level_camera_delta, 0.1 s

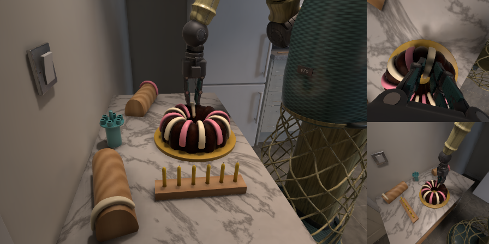R 39 337 848, -1 100 0, 99 1 13, 23. Base. Camera 462, 1 46 89, 100 -2 0

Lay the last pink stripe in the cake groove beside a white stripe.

R493477511500495500500 B500500500
